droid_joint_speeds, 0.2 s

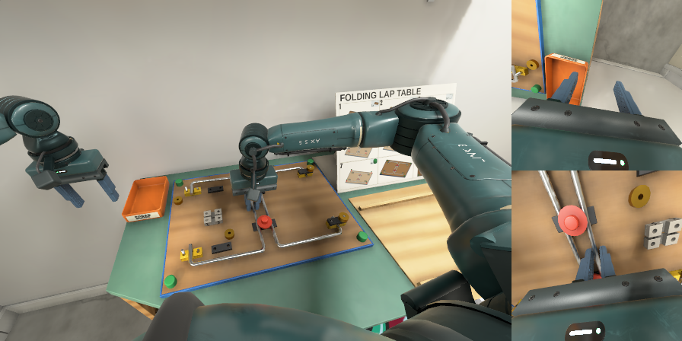R joints 88 38 -100 104 -93 78 -108, 442 -132 32, -1 4 -100, 10 99 4, 13. L joints 100 42 -103 86 98 -84 37, 522 232 110, 0 -1 -100, 9 100 -1, 66. Torso joints 331. Base. Head -19 41. Camera 109 -27 467, 71 -24 -66, -32 -95 0

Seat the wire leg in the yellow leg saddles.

[0.00, -0.01, 0.00, 0.00, 0.00, 0.00, 0.00, 0.81, 0.00, 0.00, 0.00, 0.00, 0.00, 0.00, 0.00, 0.40, 0.000, 0.000, 0.000, 0.00, 0.00, 0.00]
